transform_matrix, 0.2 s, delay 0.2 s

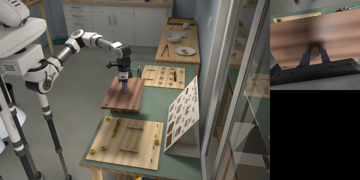R 671 127 274, 1 -1 -100, -10 99 -1, 31. Base. Camera 927 -917 965, -16 82 -55, 98 18 -1
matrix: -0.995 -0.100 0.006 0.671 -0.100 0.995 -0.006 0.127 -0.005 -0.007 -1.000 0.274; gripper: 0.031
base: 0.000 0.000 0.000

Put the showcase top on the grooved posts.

matrix: -0.992 -0.128 0.000 0.632 -0.128 0.992 -0.001 0.215 0.000 -0.001 -1.000 0.276; gripper: 0.000
